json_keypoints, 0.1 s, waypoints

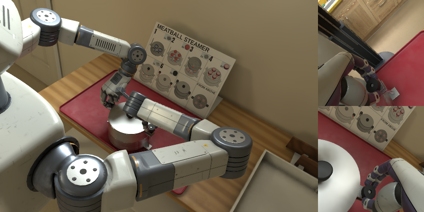R 504 -100 132, 0 1 -100, 99 -15 0, 22, tips 13 28 124, 24 64 125, 7 65 125, -10 43 56, -22 42 51. L 504 99 130, 0 0 -100, 99 -15 0, 22, tips 16 -28 124, 24 -64 125, 6 -65 125, -10 -43 56, -22 -41 51. Base. Camera -104 -451 952, 62 34 -71, 58 -80 12
{"right": {"points": [503.7, -101.1, 252.2, 483.5, -96.8, 132.1, 524.6, -103.2, 132.2], "thumb": [13.4, 27.8, 124.3], "index": [23.5, 63.6, 125.2], "middle": [6.5, 65.1, 124.8], "ring": [-10.5, 42.6, 55.9], "little": [-21.8, 41.9, 50.9]}, "left": {"points": [503.8, 99.4, 250.5, 524.8, 96.0, 130.6, 483.7, 102.4, 130.4], "thumb": [16.0, -28.0, 124.3], "index": [23.9, -64.1, 125.1], "middle": [6.5, -65.2, 124.7], "ring": [-10.5, -42.5, 56.2], "little": [-21.9, -41.5, 51.0]}, "base": [0.0, 0.0, 0.000]}

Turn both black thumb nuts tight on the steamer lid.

{"right": {"points": [503.7, -100.1, 251.4, 491.8, -93.5, 131.4, 515.7, -106.4, 131.4], "thumb": [17.6, 45.5, 119.3], "index": [22.1, 57.1, 123.7], "middle": [6.3, 58.2, 122.2], "ring": [-10.7, 42.9, 55.5], "little": [-21.1, 41.7, 51.1]}, "left": {"points": [504.0, 96.8, 250.6, 515.3, 90.8, 130.6, 491.8, 103.5, 130.7], "thumb": [13.7, -44.8, 119.4], "index": [22.9, -57.2, 122.8], "middle": [5.6, -60.4, 122.2], "ring": [-9.8, -42.1, 56.5], "little": [-21.1, -40.5, 51.8]}, "base": [0.0, 0.3, 0.000]}
